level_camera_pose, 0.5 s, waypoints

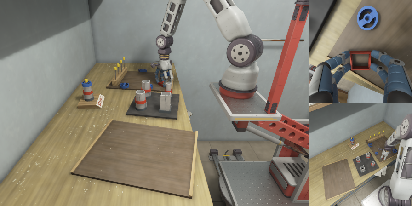R 61 502 1198, 1 100 0, -54 0 84, 49, tips 19 -32 147, 18 33 147, -18 33 147, -18 -32 147. Base. Camera 531, 0 48 88, 100 -1 0
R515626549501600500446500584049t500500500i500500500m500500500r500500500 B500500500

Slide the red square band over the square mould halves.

R515621546501600500443500582032t500512497i500483496m500483496r500517496
